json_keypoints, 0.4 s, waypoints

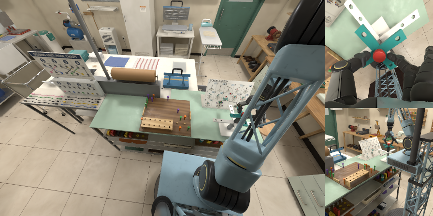R 551 -315 1164, 0 0 -100, -62 -79 0, 43, tips 0 -34 176, 30 119 162, 0 32 178, -30 120 161. Base. Camera 13 215 1847, 58 10 -81, 16 -99 0
{"arm": {"points": [551.1, -314.9, 1284.0, 570.9, -290.3, 1164.0, 532.0, -340.0, 1164.0], "thumb": [0.0, -34.4, 175.8], "index": [30.3, 119.0, 161.8], "middle": [0.0, 32.0, 177.6], "ring": [-30.3, 119.8, 161.0]}, "base": [0.0, 0.0, 0.000]}

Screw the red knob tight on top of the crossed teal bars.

{"arm": {"points": [551.8, -315.2, 1283.6, 548.3, -284.0, 1163.6, 556.1, -346.8, 1163.7], "thumb": [0.0, -34.9, 175.8], "index": [30.3, 124.8, 157.3], "middle": [0.0, 31.5, 177.6], "ring": [-30.3, 124.3, 158.0]}, "base": [0.0, 0.0, -0.001]}
